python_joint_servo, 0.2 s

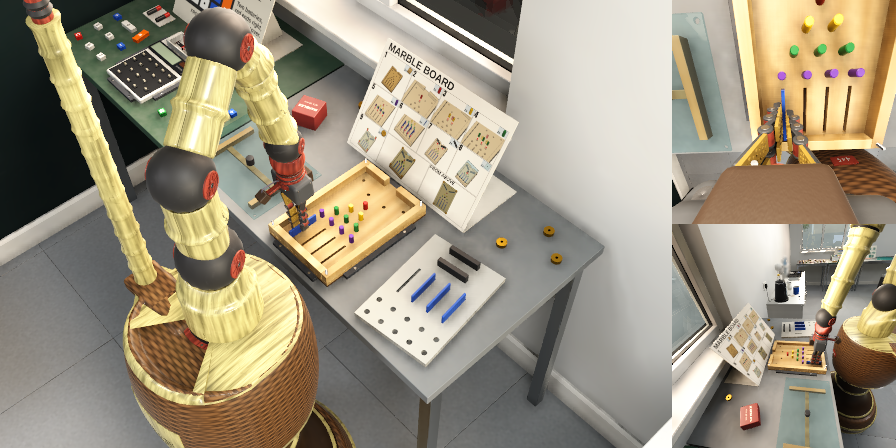R joints -23 -3 46 120 -6 14 33, 357 135 42, 7 0 -100, -7 -100 -1, 4. Torso joints 160. Camera -386 -840 1499, 42 48 -77, 71 -70 -5
arm.servo_j([-0.409, -0.056, 0.796, 2.099, -0.105, 0.239, 0.581])
arm.gripper.move(0.004)
torso.move(0.160)

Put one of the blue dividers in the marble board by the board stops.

arm.servo_j([-0.424, -0.076, 0.825, 2.098, -0.201, 0.214, 0.689])
arm.gripper.move(0.000)
